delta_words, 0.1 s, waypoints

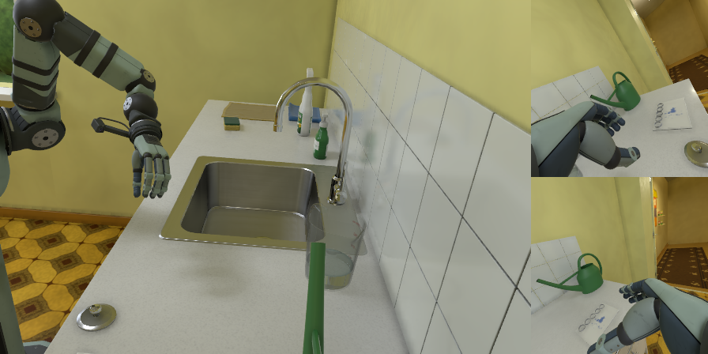R -471 269 514, 85 50 18, 18 3 -98, 81, tips 13 -10 103, 18 89 104, 3 90 105, -11 90 102. L -206 374 715, -4 86 -51, -60 39 70, 38, tips 12 -14 105, 18 -65 105, 3 -65 105, -10 -65 102. Camera 1487, 3 42 91, 100 -7 0

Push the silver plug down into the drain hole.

R away 1 tipaway 0 L left 14 down 16 near 16 tipaway 3 cw 4 tipright 3 open 1t500500500i500500500m500500500r500500500
